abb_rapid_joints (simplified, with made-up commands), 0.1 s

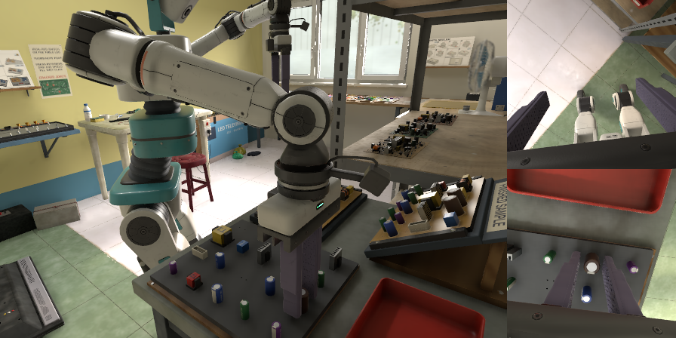R joints 35 100 -56 72 -75 73 20, 283 -702 896, 0 0 -100, -75 -66 0, 33. L joints 119 17 -96 86 117 -95 69, 439 39 1119, 0 0 -100, 0 -100 0, 128. Torso joints 374. Base. Camera 170 -1041 1217, 14 93 -34, 99 -16 -4
T_ROB_R: MoveAbsJ [34.6,100.3,-56.1,71.7,-74.9,73.0,20.4], v10, fine, tool0;
T_ROB_R: g_MoveTo 33.2;
T_ROB_L: MoveAbsJ [119.1,16.8,-95.9,86.2,117.5,-94.5,69.1], v10, fine, tool0;
T_ROB_L: g_MoveTo 128.0;
Set_torso [374.3];
Set_base [0.0,0.0,0.0];

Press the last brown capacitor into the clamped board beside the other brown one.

T_ROB_R: MoveAbsJ [34.4,100.0,-56.5,71.7,-74.8,72.3,20.4], v50, fine, tool0;
